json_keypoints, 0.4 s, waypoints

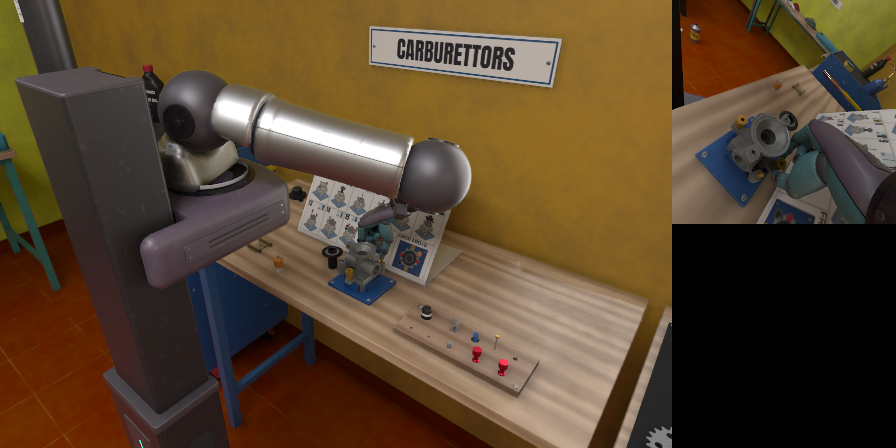R 435 -52 66, 0 0 -100, -26 97 0, 8, tips 15 30 124, 15 63 125, 7 44 73, -10 40 66, -21 40 59. Base. Camera -316 -592 657, 66 58 -48, 65 -76 -2
{"arm": {"points": [435.1, -52.0, 185.8, 438.8, -65.9, 65.8, 431.6, -38.4, 65.7], "thumb": [15.4, 29.7, 124.1], "index": [15.4, 62.7, 125.3], "middle": [6.6, 43.6, 73.3], "ring": [-9.5, 40.3, 66.0], "little": [-21.4, 40.4, 58.7]}, "base": [0.0, 0.0, 0.000]}

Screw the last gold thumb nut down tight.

{"arm": {"points": [435.2, -51.9, 185.8, 438.2, -63.0, 65.8, 432.4, -41.0, 65.8], "thumb": [0.0, 34.7, 124.2], "index": [29.5, 58.8, 125.4], "middle": [6.6, 43.5, 72.5], "ring": [-9.5, 40.4, 66.2], "little": [-21.3, 40.4, 58.8]}}
